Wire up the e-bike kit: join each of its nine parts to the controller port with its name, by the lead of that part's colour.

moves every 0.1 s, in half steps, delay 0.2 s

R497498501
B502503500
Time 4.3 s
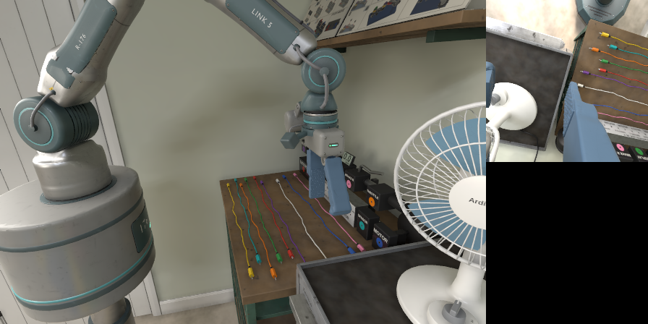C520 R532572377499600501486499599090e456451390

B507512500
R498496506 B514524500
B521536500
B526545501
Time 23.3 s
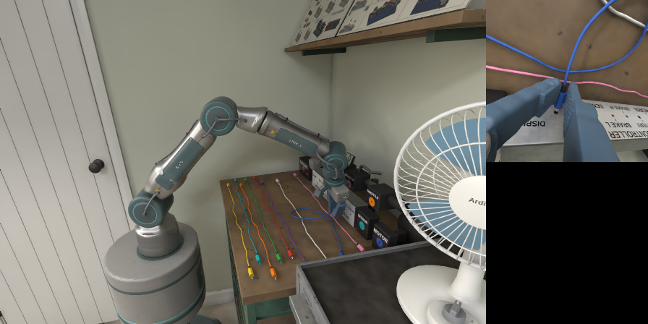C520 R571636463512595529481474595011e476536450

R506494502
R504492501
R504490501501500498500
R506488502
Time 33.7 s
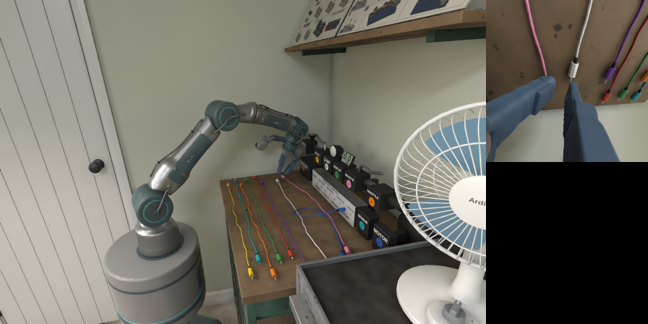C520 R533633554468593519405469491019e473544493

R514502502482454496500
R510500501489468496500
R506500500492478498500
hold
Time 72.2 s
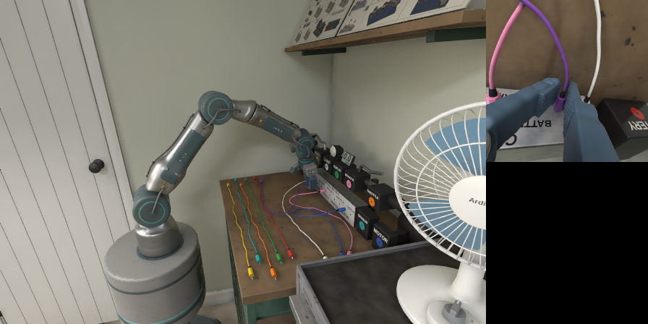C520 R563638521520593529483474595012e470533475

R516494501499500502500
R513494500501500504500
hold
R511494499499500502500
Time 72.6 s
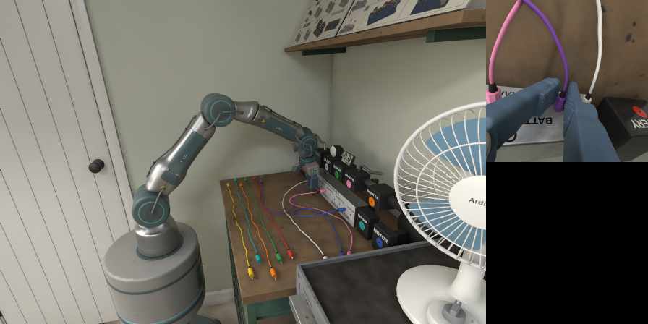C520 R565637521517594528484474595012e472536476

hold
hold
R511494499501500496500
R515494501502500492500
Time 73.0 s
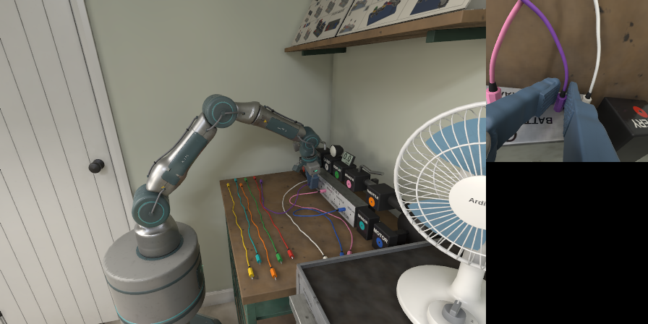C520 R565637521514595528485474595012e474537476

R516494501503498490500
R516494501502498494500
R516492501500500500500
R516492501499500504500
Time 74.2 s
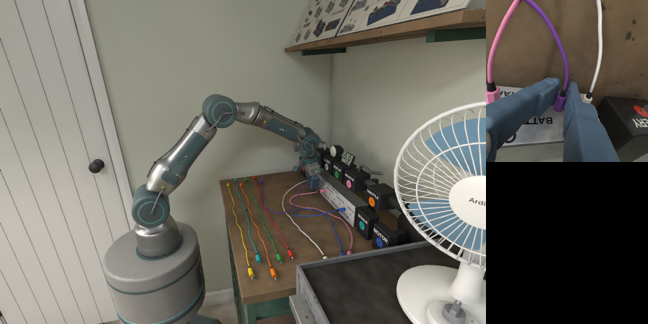C520 R565638521515595529485473595012e474537476

R497496497
R497496497499500502500
hold
hold
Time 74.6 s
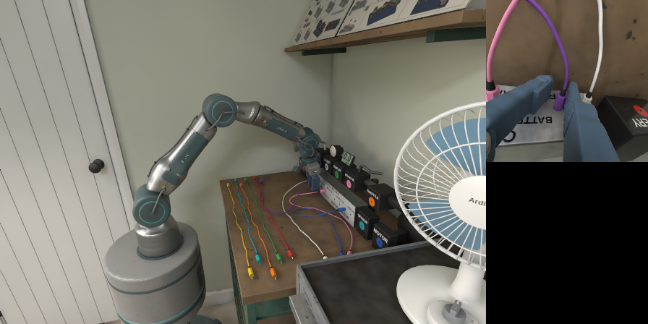C520 R565638522516594529484473595022e473536476

hold
hold
hold
R498496499
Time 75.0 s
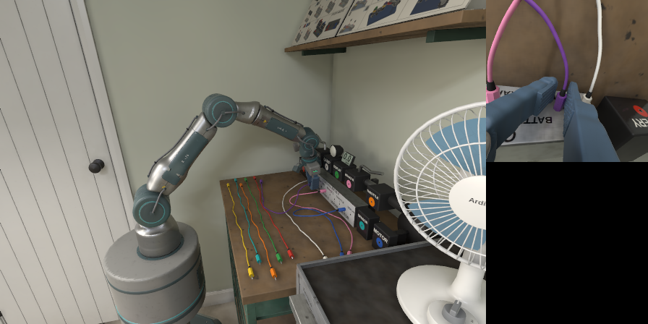C520 R565637522516594529484474595016e473536476

R496494499
R495480496
R489462488500502500500
R476440471501514503500
R459428451503530503500
R444438425504546506500
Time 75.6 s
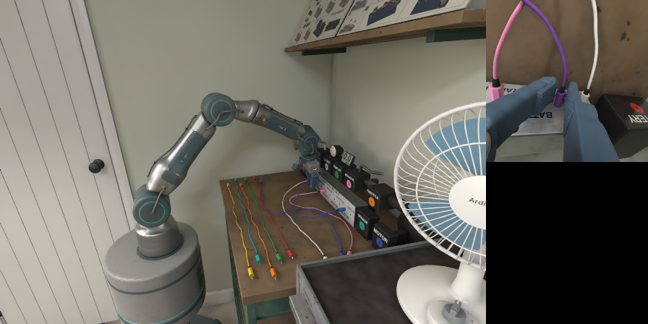C520 R564634521516595529485474595016e471534475

R436460406504556506503
R440480388504558506500
R443492378504556506500
R446498373504554506500
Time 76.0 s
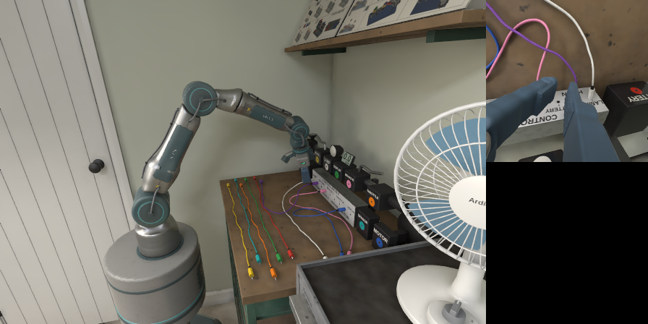C520 R554622507521594526515471594016e456523467

R448502374505550504500
R449502372505550504500
R450502370503550503500
R449502372503548503500
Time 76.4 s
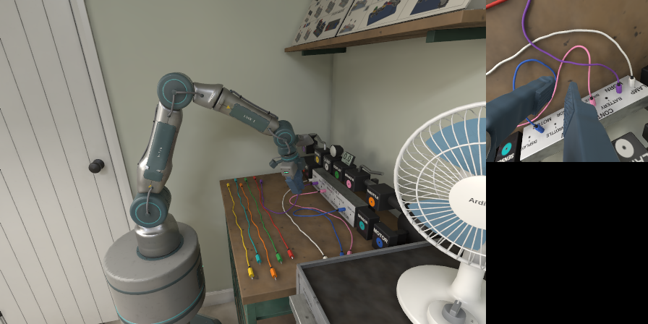C520 R544622484526594521547468582019e442515458

R447502371504548501500
R449502372504550501500
R449504372504550501500
R452510371504550499500
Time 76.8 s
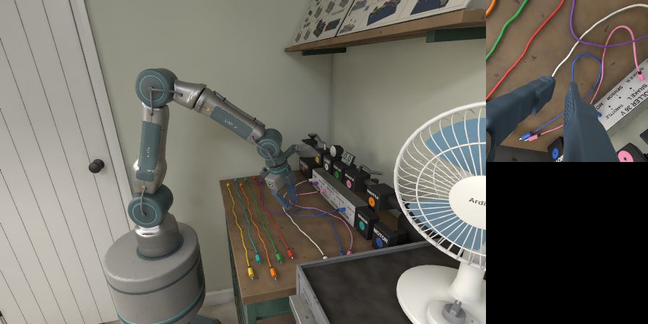C520 R533622458531594515573466559019e431512452

R457518374503548499500
R473536401503538499500
R491552430500526500500
R505552464499514502500
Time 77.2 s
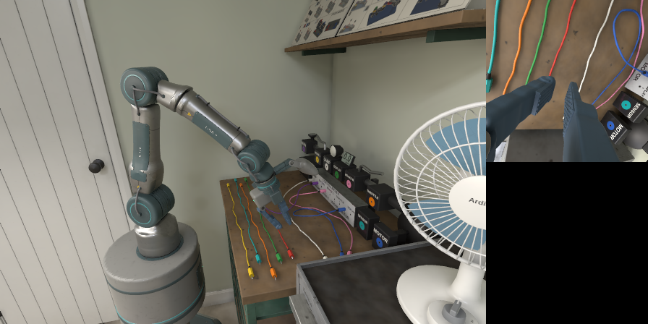C520 R522625428536593507590463523019e424511449

R510538489
R506518500
hold
R497498501
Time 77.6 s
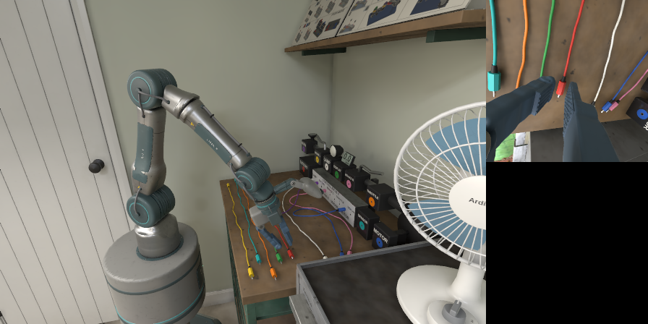C520 R522634419536593503592464511019e432513444

hold
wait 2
R499498504
hold
hold
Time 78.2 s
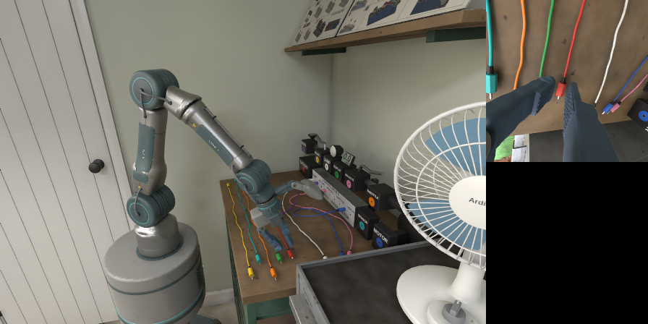C520 R522635419536593503592464512019e432513444

R497496501
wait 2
R504512501499500497497
R510526503499498497500
R511532504
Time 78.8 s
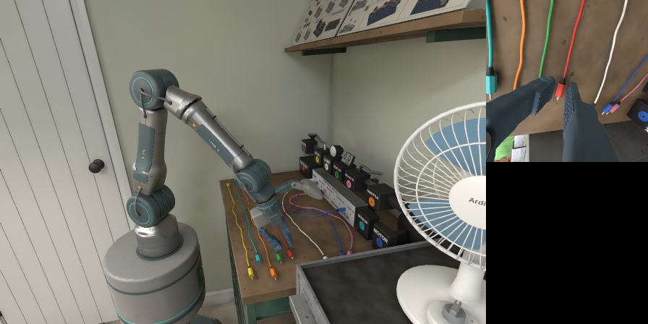C520 R523635419536593503592464512019e432513444

R512526502500498500500
R506520502
R504514501
R499506502
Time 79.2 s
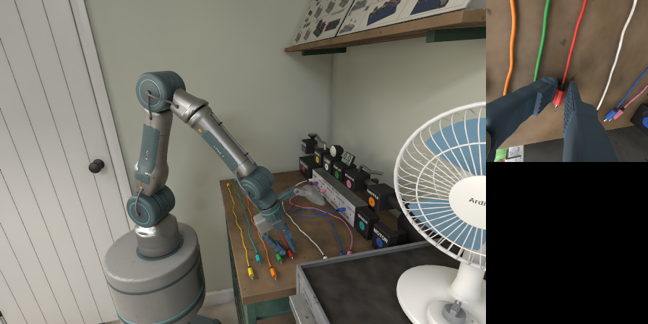C520 R525641419537593503592463513016e438515442

hold
R501506503501500498493
hold
hold
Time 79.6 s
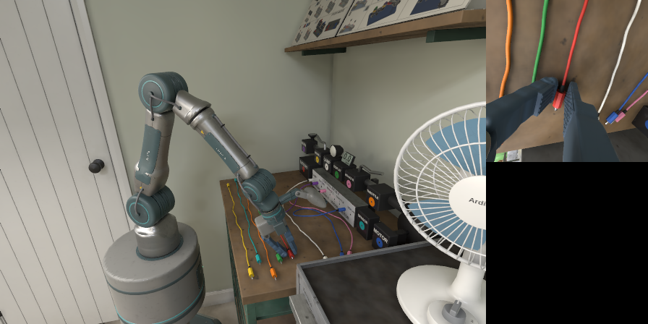C520 R525643419536593503592464513015e440515442

hold
hold
hold
hold
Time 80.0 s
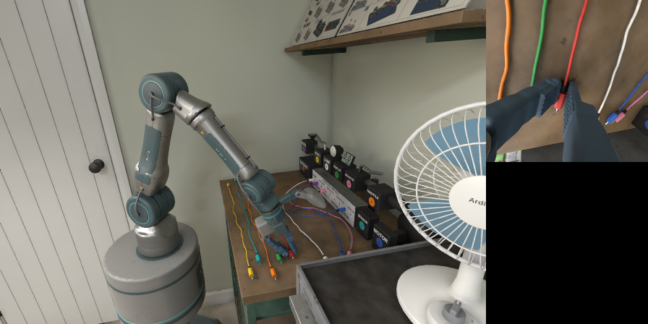C520 R526643419537593503592463513011e440515442

hold
R499486502
R499466504500498500500
R500432513497490501500
R503408524497482501500
R510390541495472503500
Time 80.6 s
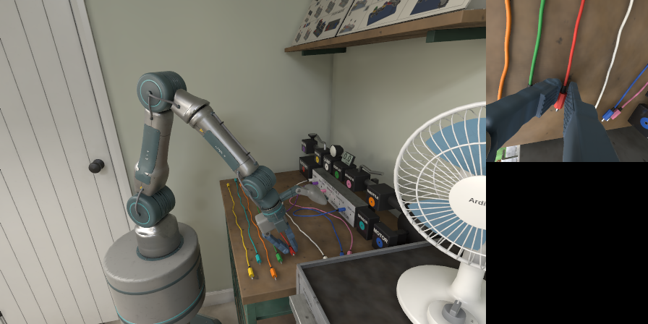C520 R526639420537593504592463515011e438515442

R516388556494462504500
R523404579492452506500
R526428601492444506500
R529458619492440506500
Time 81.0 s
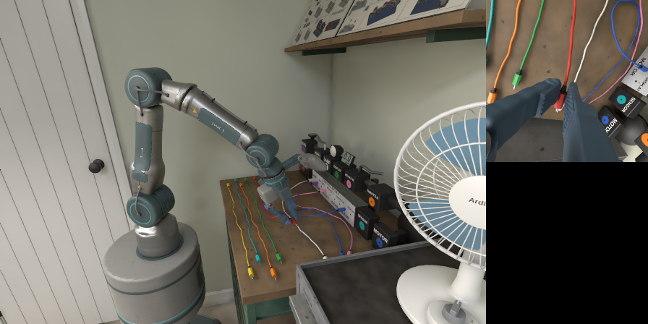C520 R529617429533594508587466537011e428512448

R529478625491440503500
R529494629491440503500
R529502629491440501500
R529506629492440499500
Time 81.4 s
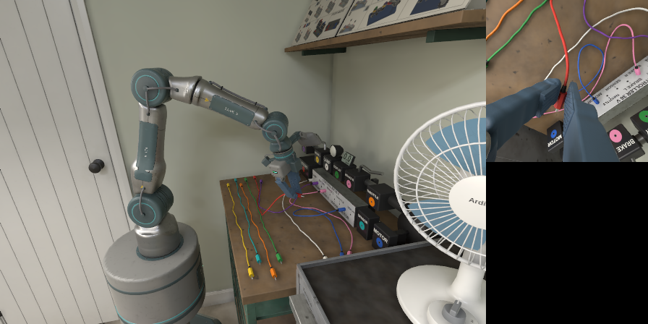C520 R535609453525596513564474572011e430512452

R529504629492440499500
R529504629492440498500
R531508630493440496500
R535520625493442496500
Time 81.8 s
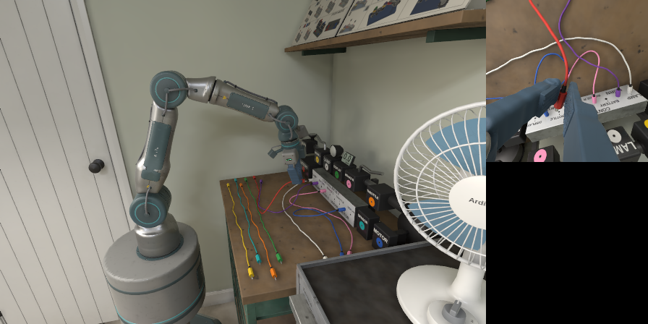C520 R542610480518597514528481594011e440515458

R541536614493448496500
R547564587496462494500
R551586557499476496500
R547592530
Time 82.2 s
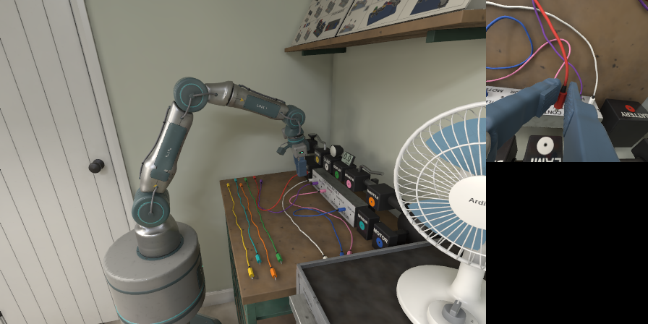C520 R550615504515598515489487599011e452520467

R540582513
R528558503
R519536500
R511516499
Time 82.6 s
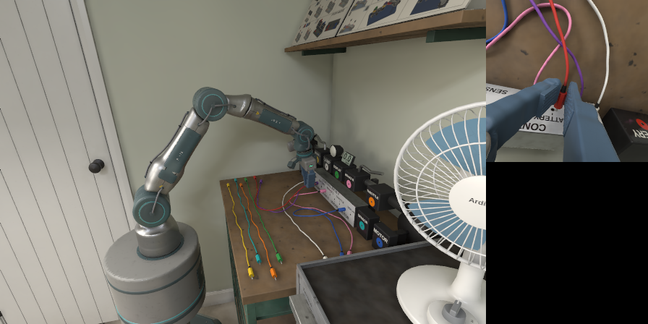C520 R558631510515598515482487598011e466530473

R503506499
hold
hold
hold
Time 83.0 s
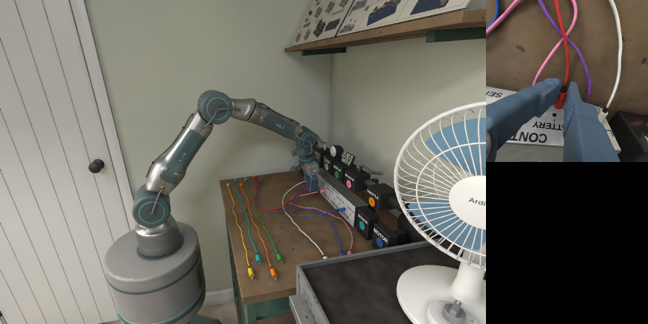C520 R561637510515598516482487598011e469533474

R498498499
hold
R499498497
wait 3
R501496498500498500500
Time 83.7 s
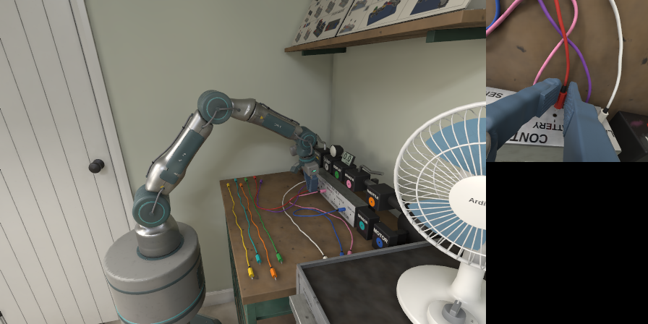C520 R562637510516597516482487598011e469533474

R504496499499496502500
R506496500
R506498500
R506498500
R508498501
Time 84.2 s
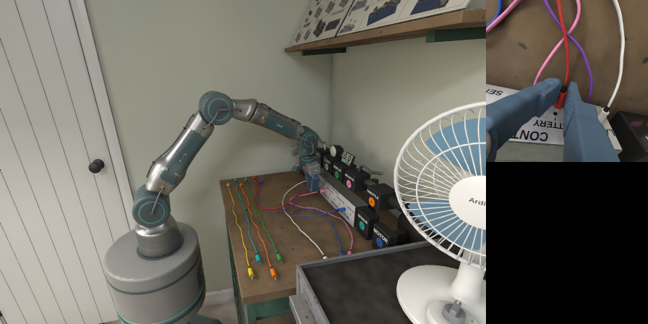C520 R563637510514598516481487597011e470534474

R508496501
R506494500
R504490499
R504490499
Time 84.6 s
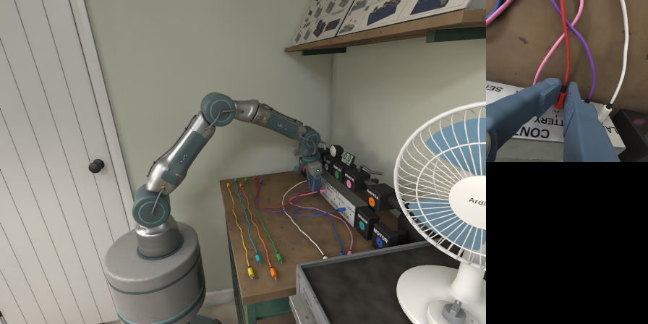C520 R564637511514598516481487597011e472535474

R506490500
R506490500
hold
hold
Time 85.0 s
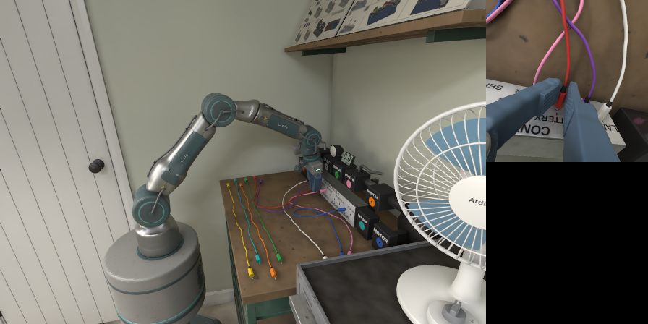C520 R565636511514598516481487597011e472535474

hold
R503496499
R501496498500500500506
R499498497
hold
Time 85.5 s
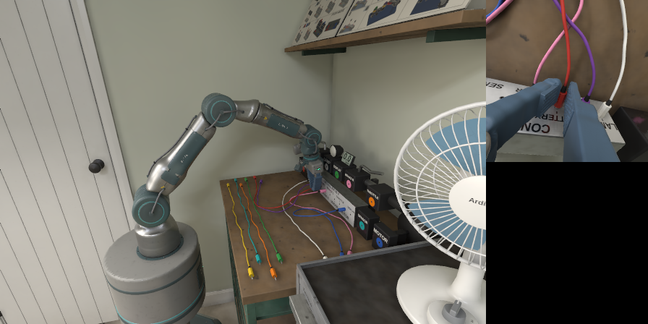C520 R565636511514598516481487597010e472535474

R496498499
R498498499501500496500
R501506503504502482500
R503512505505506470500
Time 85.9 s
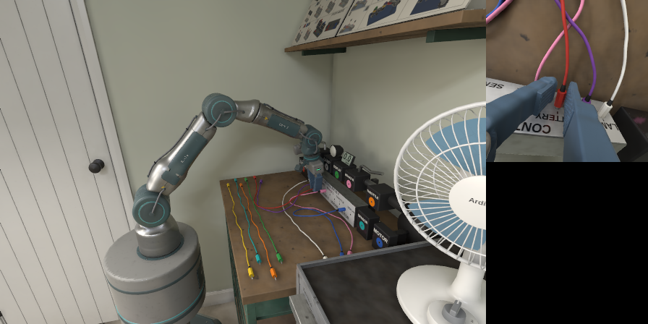C520 R565636511513598516481487597016e473535474

R499508502504506474500
R499502497502504486483
hold
hold
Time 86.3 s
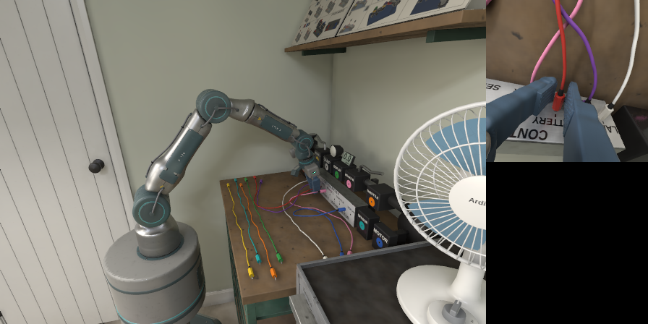C520 R566638511528594518482487597016e468531474

hold
hold
R498498499
hold
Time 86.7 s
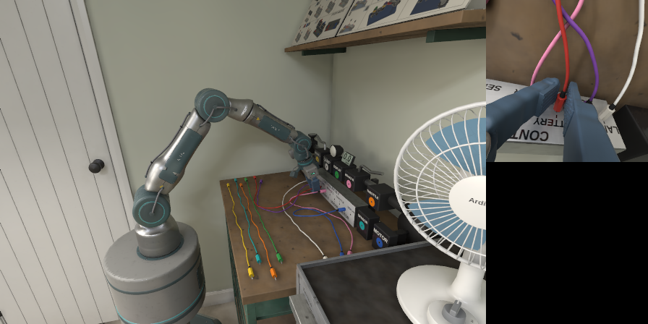C520 R566638511530594518482487598012e467531474

R501496498499500508500
R503494499498500514500
R509494499498500512500
R515494501
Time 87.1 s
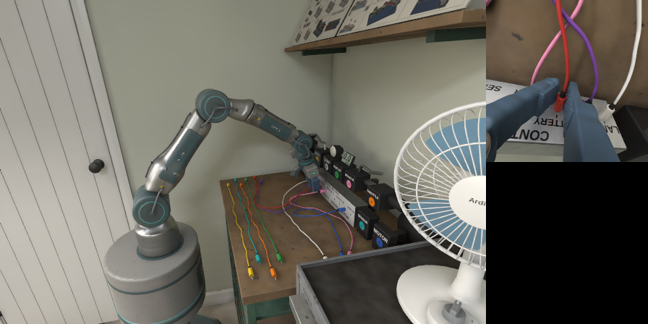C520 R566638511528594518483487598012e468531474

R516496501499500502500
R515496501499500504500
R511494499499500504500
R508494501501500504500
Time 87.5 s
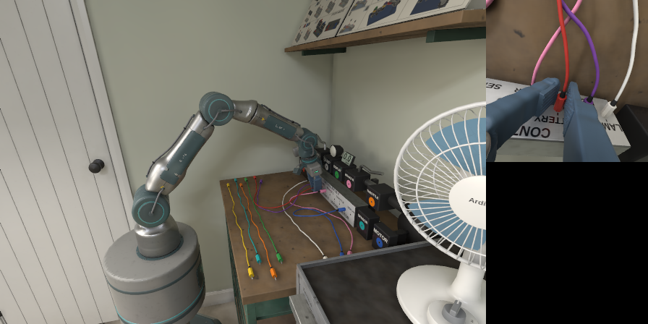C520 R567638511521596516484487598012e471534474

hold
R511494499
hold
hold
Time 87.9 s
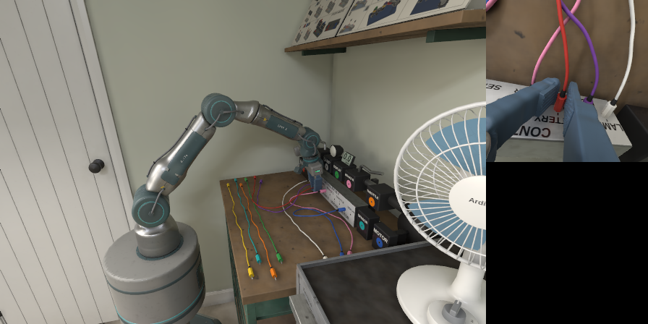C520 R567638511518597516484487598012e473536475

R504496499
R501496498500500500510
R499496497500500500504
hold
R498498499
R497494501
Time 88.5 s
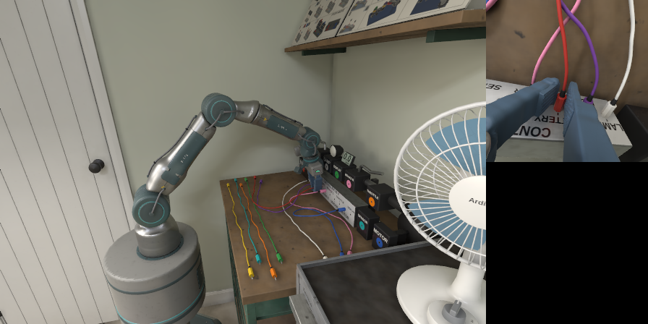C520 R567638511518597516484487598017e472535475

R494480498
R488460492500502500500
R472438476502514501500
R454430460505530504500
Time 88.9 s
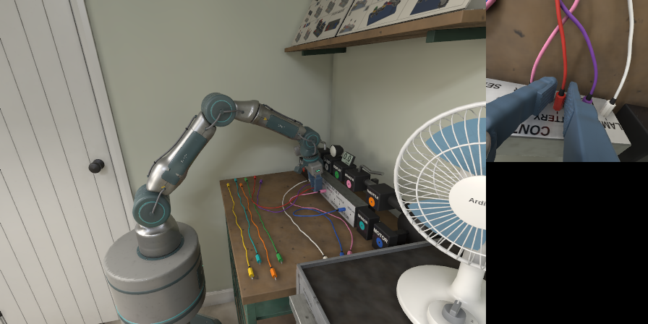C520 R567637511518597516484487598016e472535475

R437440435509546505500
R427462413510556508503
R427480394511558506500
R430490385509556505500
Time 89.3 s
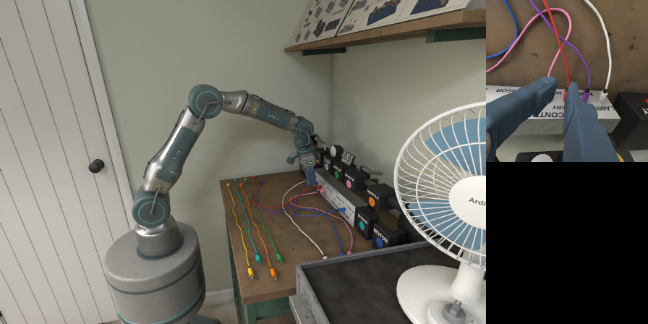C520 R558624504519597516504483599016e460525469

R433498382510552503500
R436500380510550503500
R436502380508548502500
R436502378508548501500
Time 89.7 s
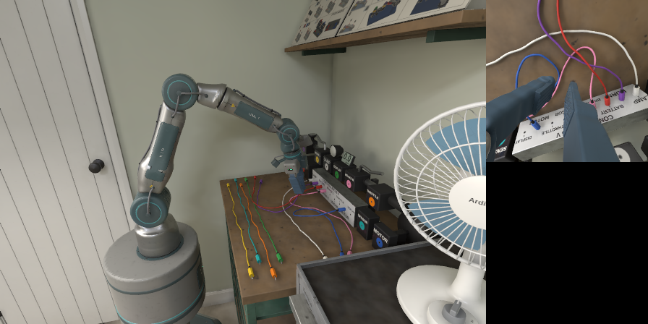C520 R543622481523596515543476587019e445516459

R436502378509548499500
R436500378507548498500
R436502378507548498500
R436504378507548498500
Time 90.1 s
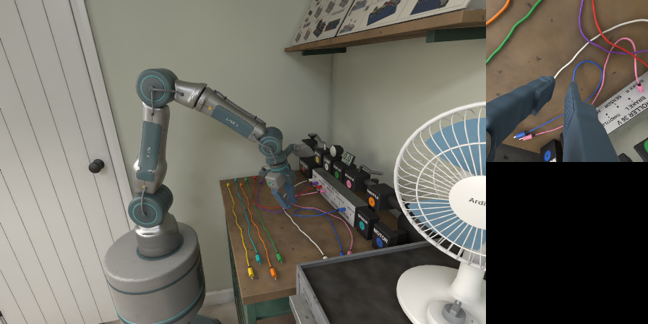C520 R530622456528595514571470564019e431512453

R438508379505550497500
R445516383505548497500
R464536404503538497500
R484552432501526498500
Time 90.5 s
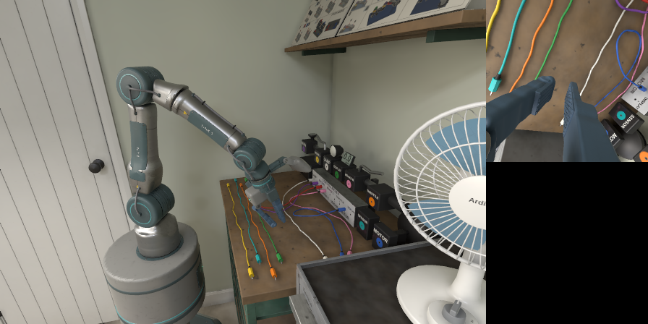C520 R519623434533594510586466538019e420510450

R500552466498514499500
R509538490
R506518500498500499500
hold
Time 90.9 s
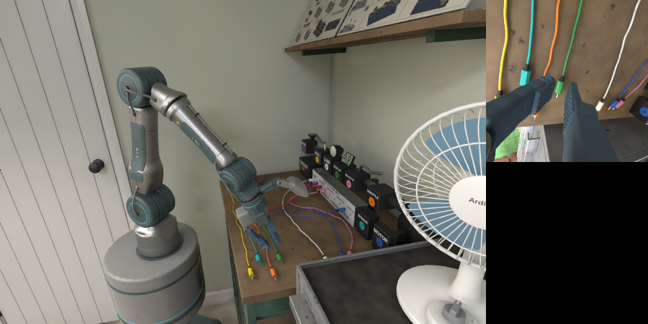C520 R513633416537593504592463514019e424511446

hold
hold
hold
hold
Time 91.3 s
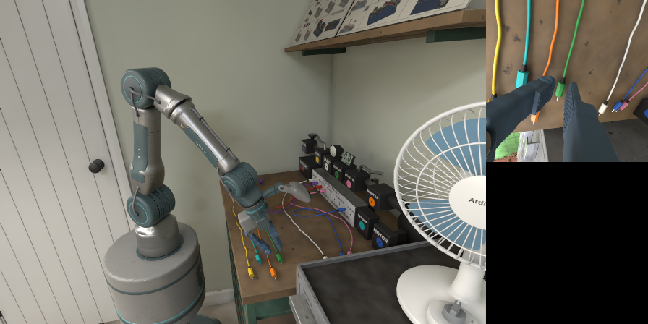C520 R514635416537593503592463514019e427511445

R499498502
hold
R499498504
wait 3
R504512501500500500497
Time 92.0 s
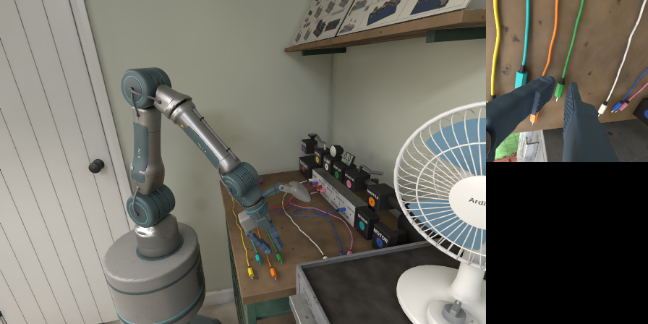C520 R514635416537593503592463514019e427512445

R508526501500498500500
R512532502
R510528503
R505520504
